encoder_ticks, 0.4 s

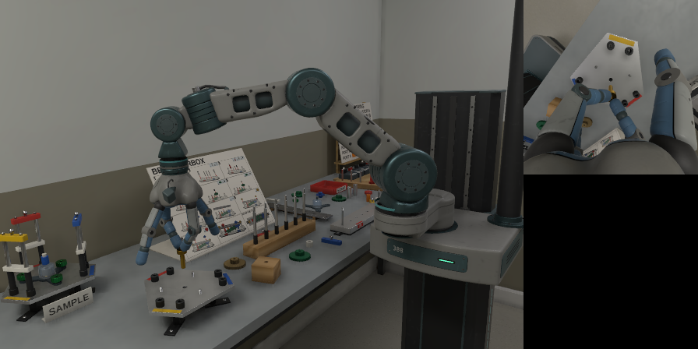R joints -2 49 41 66 0 73 43, 560 -343 161, 0 0 -100, 2 -100 0, 3, tips 0 -12 155, 100 0 155, 0 11 155, -100 0 155. Torso joints 589. Base. Camera 1060 354 492, -73 -65 -22, -66 75 -4
2022,2601,2517,2801,2049,2875,2534,3,0,-12,155,100,0,155,0,11,155,-100,0,155,589,0,0,2048

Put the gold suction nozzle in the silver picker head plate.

2014,2610,2540,2824,2049,2829,2533,0,0,8,142,100,0,155,0,-20,132,-100,0,155,589,0,0,2048
